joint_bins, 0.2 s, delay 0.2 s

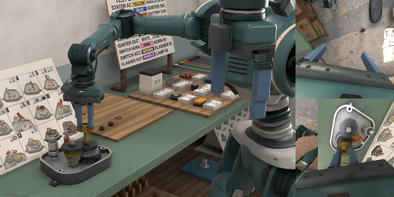R joints 89 41 -97 96 -92 83 -7, 485 -189 140, 0 0 -100, 88 -48 0, 23. L joints 0 123 13 94 125 -99 11, 363 447 417, 0 0 -100, 0 100 0, 110. Torso joints 459. Base. Camera 696 994 635, -31 -89 -33, -95 33 0

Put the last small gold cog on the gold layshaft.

128 128 128 128 128 128 130 0 128 128 128 128 128 128 128 255 128 128 128 128
